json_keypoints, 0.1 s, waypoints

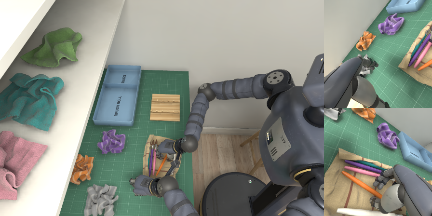R 520 -76 798, 0 0 -100, 92 -40 0, 24, tips 15 27 124, 24 66 126, 7 67 126, -10 41 66, -21 39 60. L 592 108 876, 0 0 -100, -91 42 0, 96, tips 15 12 123, 24 -106 124, 7 -106 125, -10 -40 66, -21 -39 60. Base. Camera 513 447 1840, 3 -63 -78, -100 -4 0
{"right": {"points": [519.6, -76.4, 918.5, 499.8, -67.7, 798.4, 540.4, -85.2, 798.6], "thumb": [15.3, 27.2, 124.3], "index": [23.6, 66.4, 125.7], "middle": [6.5, 66.6, 125.8], "ring": [-9.6, 40.7, 65.7], "little": [-21.3, 39.5, 59.6]}, "left": {"points": [592.5, 108.2, 995.8, 539.7, 132.6, 875.9, 644.9, 83.7, 875.8], "thumb": [15.4, 12.5, 122.9], "index": [23.8, -105.7, 124.0], "middle": [6.7, -106.3, 125.5], "ring": [-10.2, -39.8, 66.2], "little": [-21.4, -38.7, 60.0]}, "base": [0.0, 0.0, 0.000]}

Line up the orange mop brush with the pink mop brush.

{"right": {"points": [519.6, -76.7, 915.1, 500.3, -68.1, 795.0, 540.1, -85.2, 795.2], "thumb": [14.6, 28.0, 124.3], "index": [23.5, 65.6, 125.2], "middle": [6.5, 66.2, 125.0], "ring": [-9.6, 40.6, 65.9], "little": [-20.7, 39.5, 59.9]}, "left": {"points": [592.4, 109.2, 995.3, 539.6, 133.6, 875.5, 644.8, 84.7, 875.2], "thumb": [15.2, 12.5, 123.1], "index": [23.7, -105.5, 124.0], "middle": [6.8, -106.1, 125.5], "ring": [-10.4, -40.0, 65.7], "little": [-20.9, -39.0, 59.4]}, "base": [0.0, 0.0, -0.001]}
